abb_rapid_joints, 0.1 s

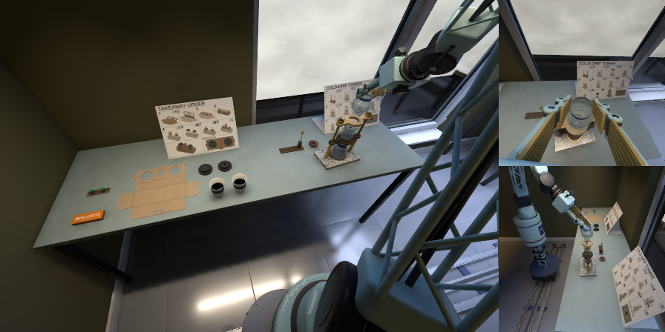R joints 44 27 116 97 21 58, 724 -508 408, 67 -16 -73, -22 -98 1, 55. Torso joints 220. Base. Camera 56 192 847, 64 -16 -75, -24 -97 0
MoveAbsJ [44.2,27.2,116.4,97.3,21.0,58.0], vmax, fine, tool0;
g_MoveTo 54.6;
Set_torso [220.1];
Set_base [0.0,0.0,0.0];

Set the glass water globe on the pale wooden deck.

MoveAbsJ [44.3,27.9,116.7,97.7,21.6,57.2], vmax, fine, tool0;
g_MoveTo 45.0;
Set_base [0.0,0.1,0.0];
